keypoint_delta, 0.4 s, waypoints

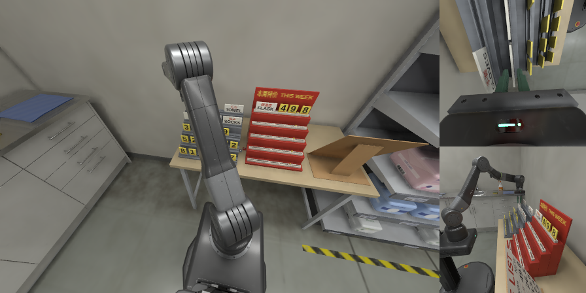R -164 468 738, 0 100 0, -17 0 -99, 18. Base. Camera 702, 0 73 68, 100 0 0

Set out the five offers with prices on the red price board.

R501526500500499499500499499 B500500500
